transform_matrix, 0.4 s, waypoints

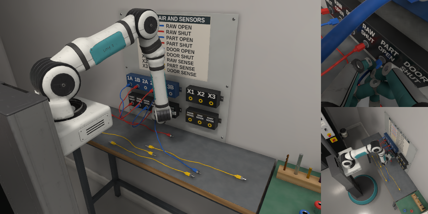R 635 27 1000, 69 54 -48, 23 -79 -56, 15, tips 0 -8 145, -14 4 120, 15 22 108, -7 9 147, 20 7 92. Base. Camera -322 -642 1646, 73 51 -46, 55 -83 -4
matrix: 0.686 0.232 0.690 0.635 -0.279 -0.792 0.543 0.027 0.672 -0.565 -0.479 1.000; gripper: 0.015; thumb: 0.000 -0.008 0.145; index: -0.014 0.004 0.120; middle: 0.015 0.022 0.108; ring: -0.007 0.009 0.147; little: 0.020 0.007 0.092
base: 0.000 0.000 0.000

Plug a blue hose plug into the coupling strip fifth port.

matrix: 0.679 0.229 0.697 0.635 -0.283 -0.795 0.536 0.026 0.677 -0.561 -0.475 1.000; gripper: 0.017; thumb: 0.000 0.011 0.133; index: -0.015 0.005 0.118; middle: 0.016 0.022 0.108; ring: 0.012 0.003 0.137; little: 0.020 0.007 0.093
